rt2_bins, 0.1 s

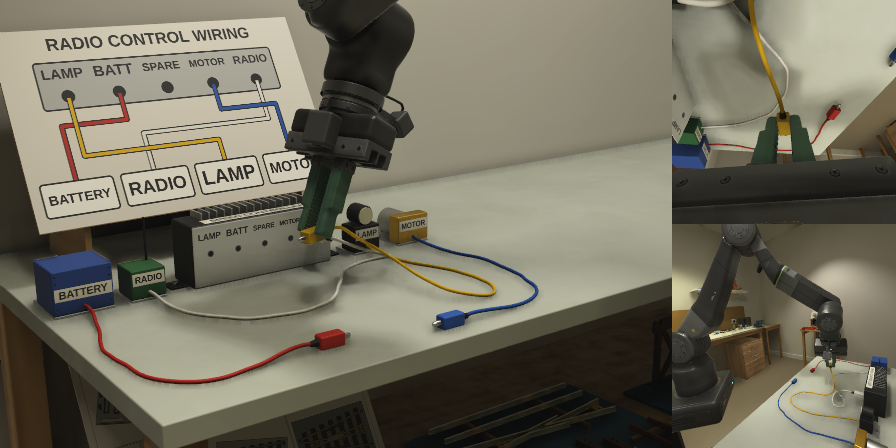R 604 -71 91, 22 40 -89, -88 48 0, 13. Camera 391 922 355, 18 -95 -25, -98 -18 -2

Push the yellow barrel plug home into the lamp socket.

0 135 130 128 128 128 94 255
